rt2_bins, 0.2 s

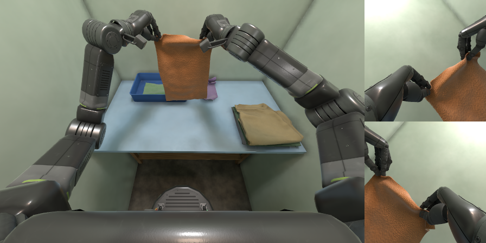R 644 -88 392, 69 23 -69, 66 21 72, 0, tips 16 38 125, 22 55 127, 1 51 126, -13 47 122, -28 49 109. L 645 102 401, 64 -34 -69, -61 33 -72, 0, tips 14 -41 125, 23 -53 126, 4 -54 126, -13 -47 122, -28 -48 110. Base. Head 0 52. Camera 82 0 592, 59 0 -81, 0 -100 0

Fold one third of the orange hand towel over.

0 126 127 116 126 128 132 255 128 128 128 128 128 128 128 128 128 128 128 128 128 128 128 125 126 117 128 130 130 255 128 128 128 128 128 128 128 128 128 128 128 128 128 128 128 128 128 128 128 128
